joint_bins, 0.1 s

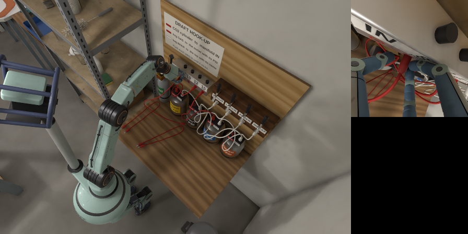R joints -13 21 66 -27 55 111, 663 59 389, 55 -22 -80, -5 -97 23, 20, tips 0 -37 144, 4 5 144, -9 6 147. Torso joints 227. Base. Camera 4 -505 1444, 36 33 -87, 68 -74 0

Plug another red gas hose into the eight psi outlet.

128 128 128 128 128 128 51 128 128 128 131 128 129 128 128 128 128 128 128 128
